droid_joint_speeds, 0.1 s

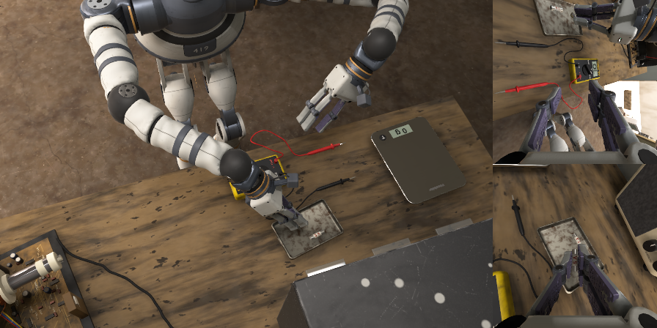R joints 118 4 80 51 -73 -47 149, 626 83 59, 39 51 -76, 91 -33 24, 9. L joints 110 69 110 109 -64 -71 -141, 433 192 133, 23 -63 -74, -11 -77 63, 47. Torso joints 385. Camera 944 -151 1085, -43 15 -89, 30 95 1

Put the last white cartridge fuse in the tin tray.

[-0.21, -0.07, 0.06, -0.13, -0.14, 0.08, -0.07, 1.00, 0.00, 0.00, 0.00, 0.00, 0.00, 0.00, 0.00, 0.61, -0.001]
